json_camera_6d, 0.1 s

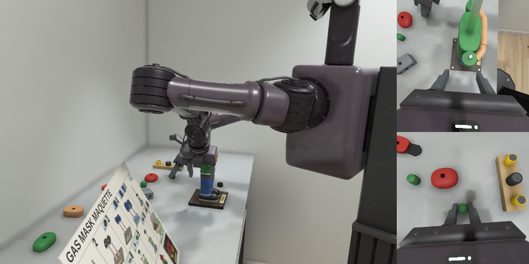R -115 188 1465, -51 81 30, 21 -21 95, 24. L 12 148 1151, 7 77 64, 98 8 -20, 65. Base. Camera 536, 3 -97 -22
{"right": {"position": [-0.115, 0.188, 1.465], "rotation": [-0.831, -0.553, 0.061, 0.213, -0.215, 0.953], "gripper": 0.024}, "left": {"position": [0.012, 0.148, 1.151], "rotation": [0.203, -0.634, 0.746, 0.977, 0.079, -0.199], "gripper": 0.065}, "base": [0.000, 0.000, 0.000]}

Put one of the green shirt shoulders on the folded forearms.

{"right": {"position": [-0.114, 0.183, 1.463], "rotation": [-0.832, -0.551, 0.058, 0.209, -0.215, 0.954], "gripper": 0.000}, "left": {"position": [0.012, 0.148, 1.151], "rotation": [0.204, -0.634, 0.746, 0.977, 0.079, -0.200], "gripper": 0.065}, "base": [0.000, 0.000, 0.000]}
